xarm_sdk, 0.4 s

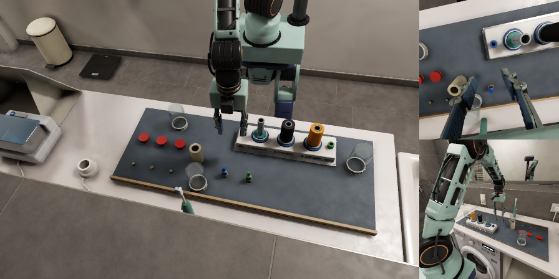R 521 -40 159, 0 0 -100, -2 100 0, 55. Base. Camera 1085 81 914, -55 -19 -81, -20 97 -9
arm.set_servo_cartesian([521.4, -40.2, 159.3, 179.9, 0.1, -178.7])
arm.set_gripper_position(340)
base.move(0.0, 0.0, 0.0)

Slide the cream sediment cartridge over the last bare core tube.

arm.set_servo_cartesian([551.3, -131.2, 140.6, 180.2, 0.3, -178.7])
base.move(0.0, -0.1, 0.0)
